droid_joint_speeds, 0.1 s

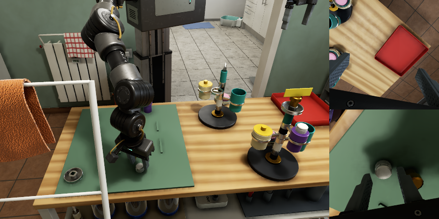R joints 82 30 -126 43 -58 32 -12, 599 -424 43, -10 14 -98, -83 -56 0, 42. L joints 129 25 -127 90 -72 35 149, 562 264 393, 0 0 -100, 0 100 0, 110. Torso joints 810. Base. Camera 1112 -619 647, -71 40 -58, 50 87 0

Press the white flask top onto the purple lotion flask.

[-0.07, -0.02, -0.02, -0.08, 0.05, 0.03, -0.02, 0.62, 0.00, 0.00, 0.00, 0.01, 0.00, 0.00, 0.01, 0.00, 0.000, 0.000, 0.000, 0.00]
